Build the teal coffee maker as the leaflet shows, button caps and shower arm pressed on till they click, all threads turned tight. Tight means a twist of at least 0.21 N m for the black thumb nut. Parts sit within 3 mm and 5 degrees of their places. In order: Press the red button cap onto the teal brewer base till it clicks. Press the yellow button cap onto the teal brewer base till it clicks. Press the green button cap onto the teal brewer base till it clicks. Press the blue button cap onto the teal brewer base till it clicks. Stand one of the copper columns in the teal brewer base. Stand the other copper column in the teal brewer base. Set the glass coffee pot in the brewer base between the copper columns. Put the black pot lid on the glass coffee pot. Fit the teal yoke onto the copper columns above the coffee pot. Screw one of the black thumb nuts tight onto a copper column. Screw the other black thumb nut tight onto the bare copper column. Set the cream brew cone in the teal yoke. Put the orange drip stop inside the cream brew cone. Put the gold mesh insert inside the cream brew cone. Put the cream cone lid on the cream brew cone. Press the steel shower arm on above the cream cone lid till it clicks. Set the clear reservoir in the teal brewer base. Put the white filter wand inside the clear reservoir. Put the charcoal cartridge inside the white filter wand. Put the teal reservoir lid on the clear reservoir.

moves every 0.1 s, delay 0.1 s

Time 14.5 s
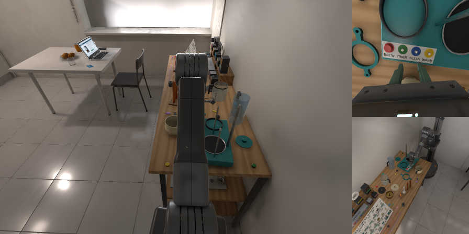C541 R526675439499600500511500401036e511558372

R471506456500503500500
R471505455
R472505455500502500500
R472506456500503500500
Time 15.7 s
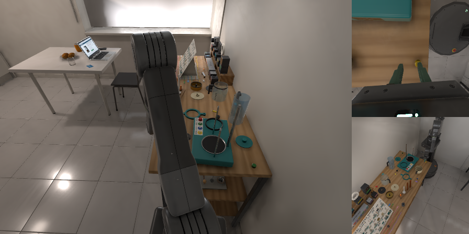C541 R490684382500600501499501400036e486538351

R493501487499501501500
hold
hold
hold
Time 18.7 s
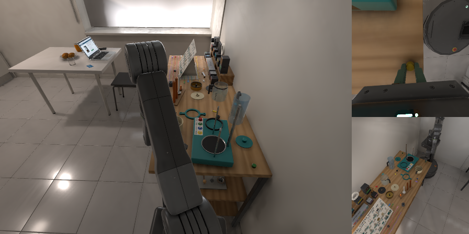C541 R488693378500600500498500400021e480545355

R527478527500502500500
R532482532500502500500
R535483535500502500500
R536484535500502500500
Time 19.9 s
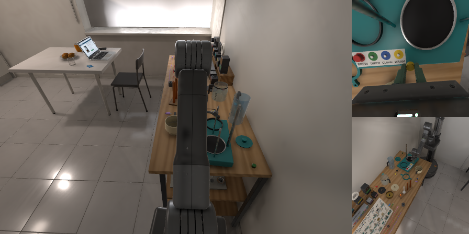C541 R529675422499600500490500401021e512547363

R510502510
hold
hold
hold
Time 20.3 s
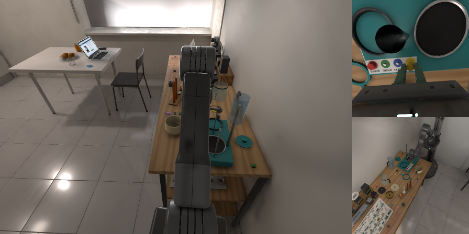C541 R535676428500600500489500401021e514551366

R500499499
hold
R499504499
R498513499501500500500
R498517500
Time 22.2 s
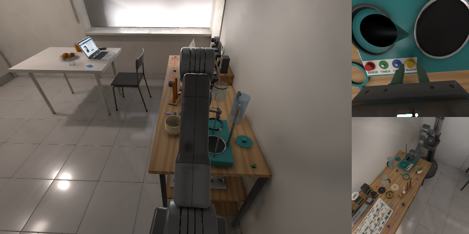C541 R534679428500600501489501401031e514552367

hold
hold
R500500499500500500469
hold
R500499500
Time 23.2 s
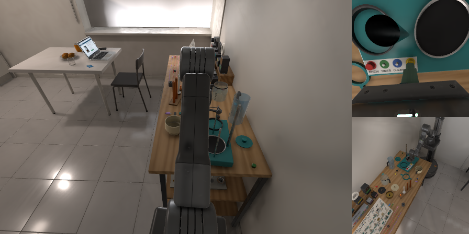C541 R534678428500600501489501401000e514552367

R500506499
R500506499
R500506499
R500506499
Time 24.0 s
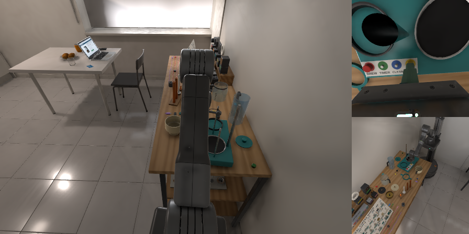C541 R534681429500600501489501401000e514554369

hold
hold
R500500499
R500489496500500500536
R497479480
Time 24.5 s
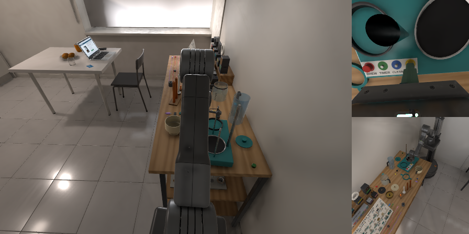C541 R534680428500600500489500401000e514554368

R494474461
R492477452
R492481450500499500500
R494482450
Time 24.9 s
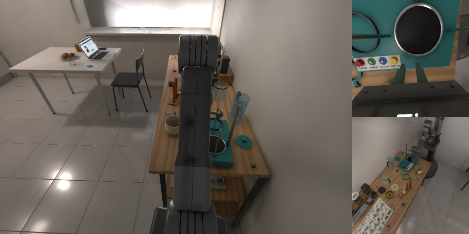C541 R532671412500600501489501401035e513541358

R496481449
R498480449499499500500
R501478451
R505477452499499500500
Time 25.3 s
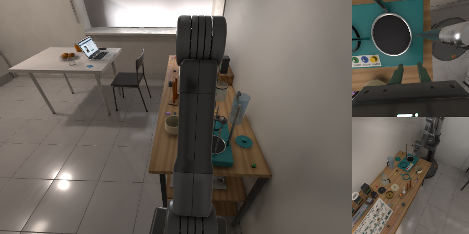C541 R531662389500600501491501400036e512528342

R509476453
R516475455500499500500
R522479459500498500500
R531499470
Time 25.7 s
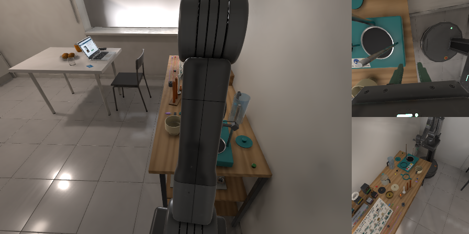C541 R537651370500600501493501400036e513518322

R538520481499499500500
R542530490499498500500
R543530495
R545529501
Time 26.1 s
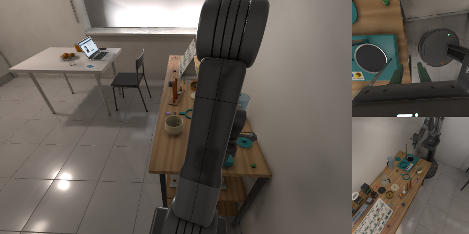C541 R554660362500600501495501400036e522520324

R546528506500499499500
R546526510
R545523513500499500500
R545522516500499500500
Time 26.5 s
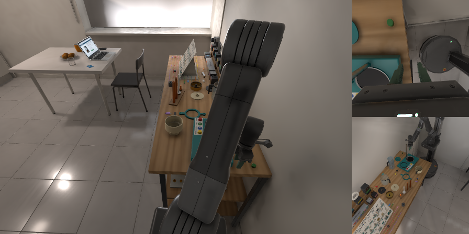C541 R574672365500600501496501400036e538530336

R545521517500499499500
R544519518500499499500
R542517518
R533514515
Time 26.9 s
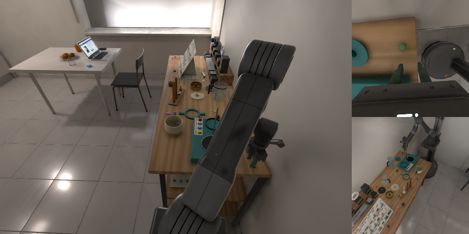C541 R593681374499600500498500400036e552542345

R523510510
R511504505
hold
hold
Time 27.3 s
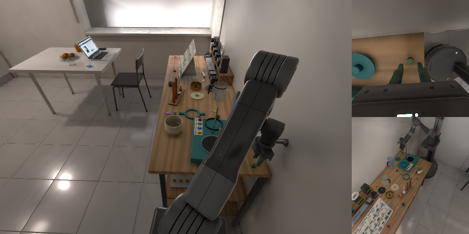C541 R602685378500600500498500400036e559549348

hold
hold
R498499500
R497499500
hold
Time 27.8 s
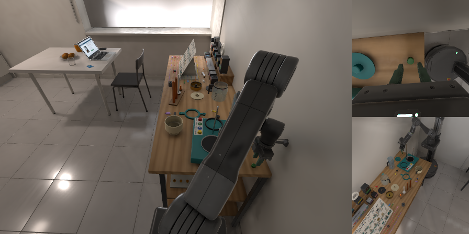C541 R602685378500600500498500400036e559549348

hold
hold
R499511499500499500500
R499522499
R500524499
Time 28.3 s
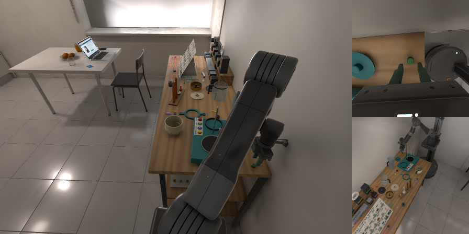C541 R602687378500600500498500400036e559551349

R499517499
R499508499
R499502499
hold
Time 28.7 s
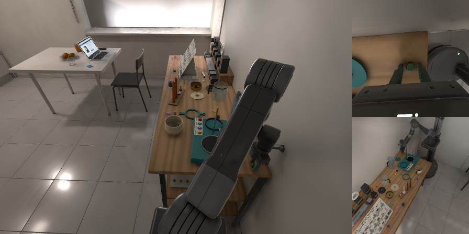C541 R602695378500600500498500400036e562556352

R499499500500500499464
hold
R499499499500500500500
hold
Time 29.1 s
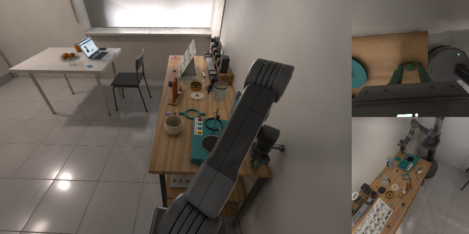C541 R602695378500600500498500400028e562556353

hold
R499499500
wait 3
R499495499
R499489500
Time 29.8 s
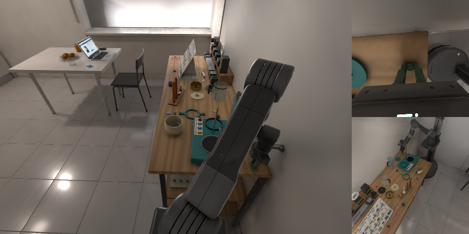C541 R602695378500600500498500400021e562556353

R499476504500499500500
R499463508
R500454512500498500500
R500451515500498500500
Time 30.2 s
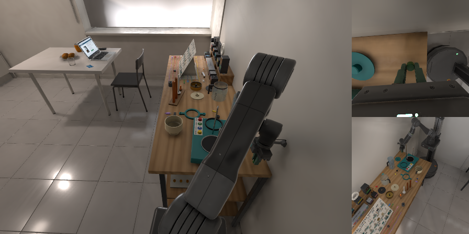C541 R602685380500600500499500400021e558550349

R500449516500498500500
R500449516500497500500
R500449516500497500500
R500450518500497500500
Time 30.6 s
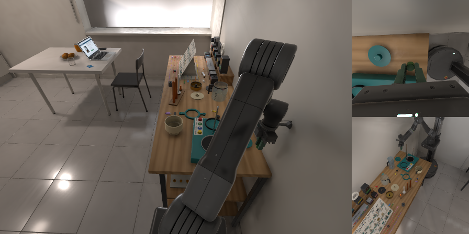C541 R602663387500600500503500400021e551540343

R499456523500496500500
R498464531500495500500
R495479541500494500500
R491494548500492500500
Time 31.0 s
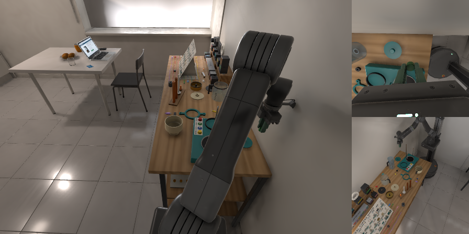C541 R602644398500600500509500400021e546536342

R486506549500491500500
R482512546500490500500
R478518542501490500500
R474521539501490500500
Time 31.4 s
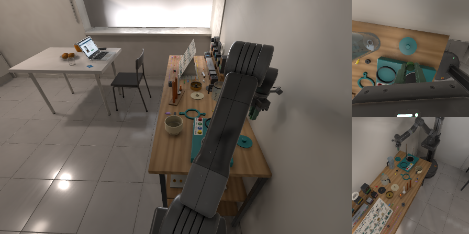C541 R596645419500600499523499403021e544546353

R469522536501490500500
R466522533501490500500
R462522529501491500500
R459522525500491500500
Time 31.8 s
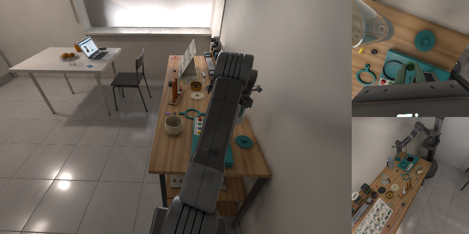C541 R583655435500600500537500407021e539555364

R457521519500491500500
R455520515501491500500
R452519510501492500500
R451520506500492500500
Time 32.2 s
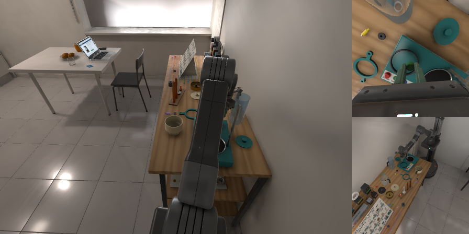C541 R564665445500600500550500413021e530561371

R452519505500493500500
R454517504500493501500
R463513502500494501500
R474509501501496500500
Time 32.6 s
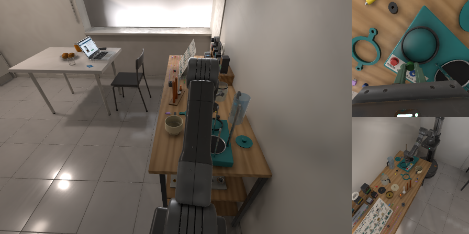C541 R543673447500600500560500420021e519563374

R487504500
hold
hold
hold
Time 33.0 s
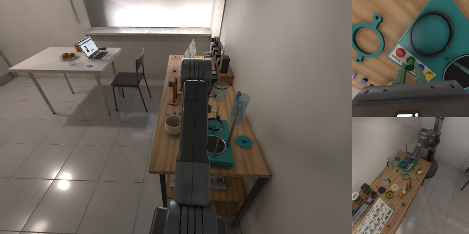C541 R536676448500600501562500422021e515563375

hold
R501499499
hold
R501499498
hold
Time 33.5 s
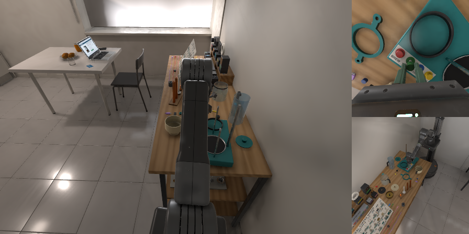C541 R536676448500600501562500422021e515563375

R500499499
hold
R500504500
R500513500
R499517500
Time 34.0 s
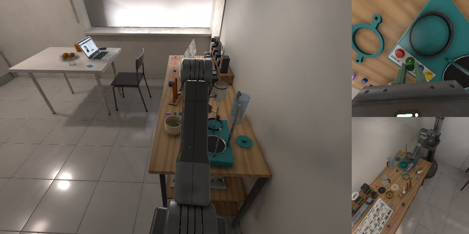C541 R537677448500600501562500422021e515564375

R499514499
R500508499500500500500
hold
hold
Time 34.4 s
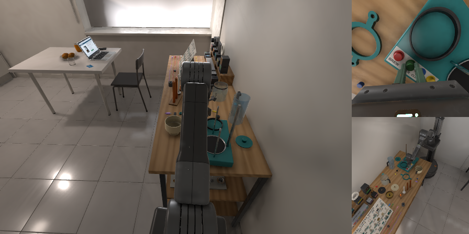C541 R536682448500600500562500422021e515567377

hold
R500499499500500500510
hold
hold
hold
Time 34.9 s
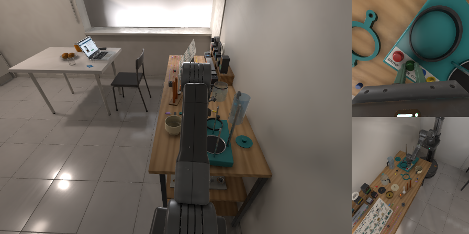C541 R536683448500600500562500422021e515567377

hold
hold
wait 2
R500493499
R497485499500501500505
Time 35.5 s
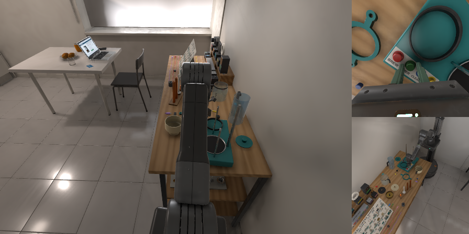C541 R536683448500600500562500422031e515567377

R484478498500504500500
R468474496500509500500
R457475496500512500500
R451480499500514500500
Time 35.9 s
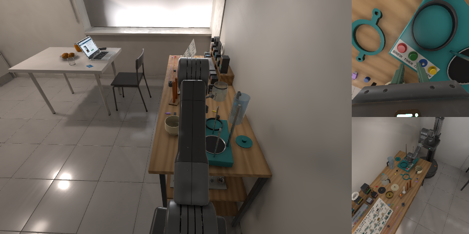C541 R527673447500600500555500416036e508559372

R449488506500516500500
R450494513500518501500
R454498522500518501500
R457499530500518500500
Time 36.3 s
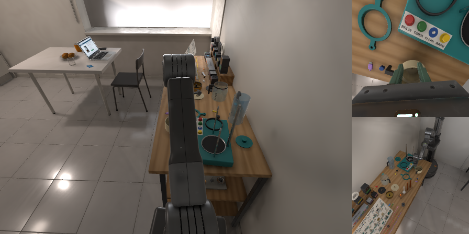C541 R507669449500600500535500406036e500559372

R462502535500517500500
R469507537500515500500
R478521533501512501500
R485534527501509501500
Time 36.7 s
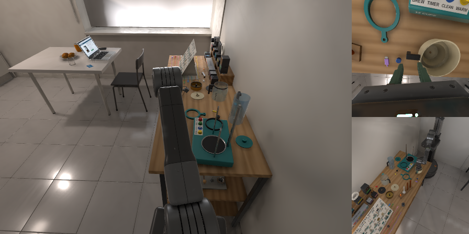C541 R490670464500600499510499400036e490575379

R491533519501507500500
R494525512501504500500
R497512506
hold
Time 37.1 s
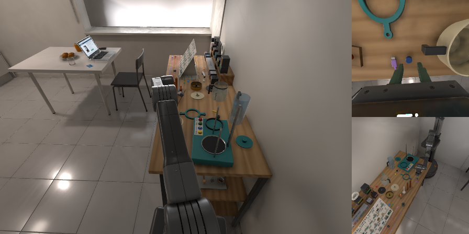C541 R485684473500600500499500400036e487595385

R501498499500500500500
hold
hold
R502512500
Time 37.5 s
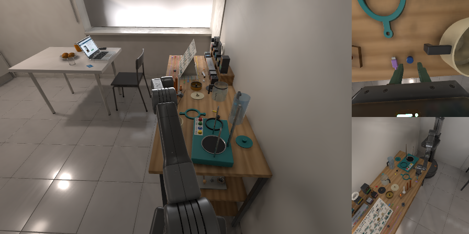C541 R485685474500600500499500400036e487597386

R502523500
R501525499500501500500
R501517499
R501509499
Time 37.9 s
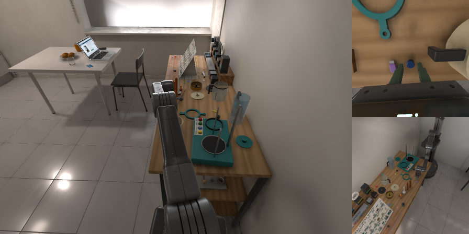C541 R485692474500600500498500400036e487603386

R501502499
hold
R500499499501500501464
hold
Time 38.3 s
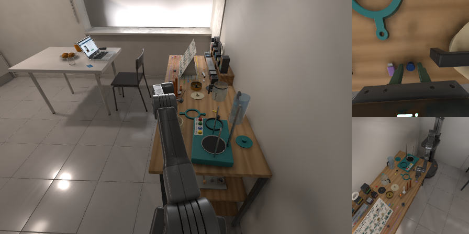C541 R485695474500600500498500400036e487605387

R501499498500500500500
hold
hold
hold
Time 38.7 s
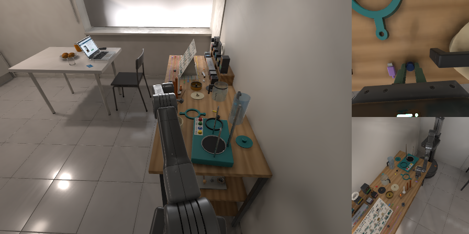C541 R485695474500600500498500400021e487604387

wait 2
R501495499
R502488499
R506476499500498500500
R511464499500497500500
R516456498500496500500
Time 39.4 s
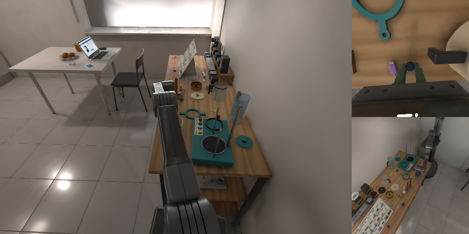C541 R486690474500600500499500400021e488601386

R522454497500495500500
R531464495500492500500
R540479492500489500500
R546493487500486500500
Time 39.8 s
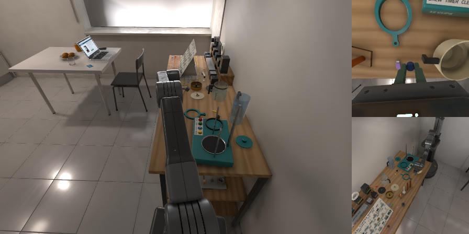C541 R496672474500600500508500400021e493587384

R547501482500485500500
R545504475500484500500
R542504469500484500500
R537504464500484500500
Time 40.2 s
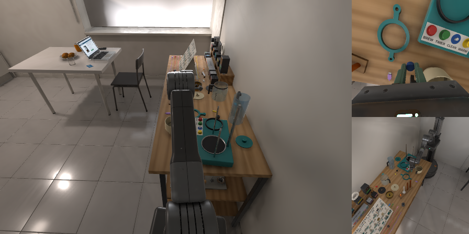C541 R516672467499600500530501405021e504577381

R533505460500484499500
R527505456499485499500
R521504455499487500500
R515504463500489500500
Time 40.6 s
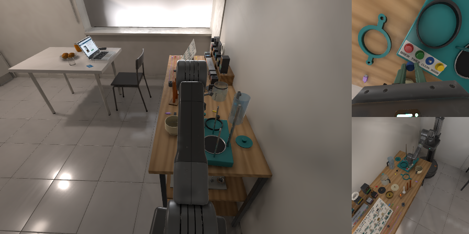C541 R530674450500600500552500415021e512563375

R510505473500492500500
R505503485
hold
hold
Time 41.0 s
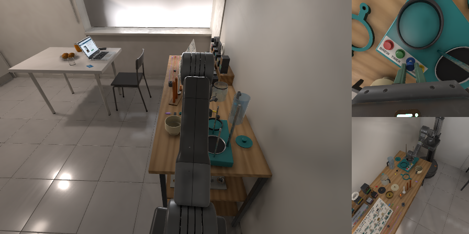C541 R536676438499600500562501422021e515557371

hold
hold
hold
R500509499
R499517499
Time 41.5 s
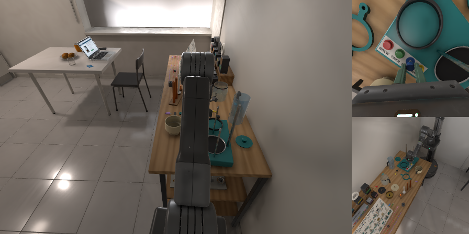C541 R536677438499600500562500422021e515557371

R499517499
R500511499
R500505499
hold
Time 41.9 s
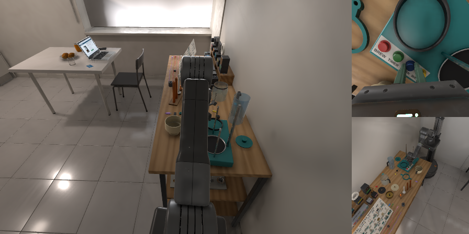C541 R535683438499600500562500422021e515561373

hold
R500500499
hold
hold
hold
R500499499
hold
hold
hold
R500499499500500500510
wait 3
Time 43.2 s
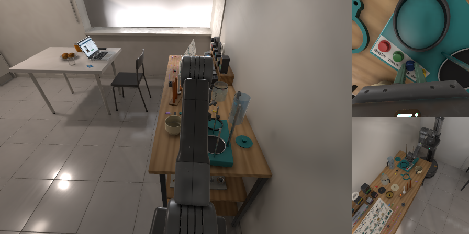C541 R535683438499600500562500422021e515561373

R500498499
R500492499
R500487499
R500488499500499499500
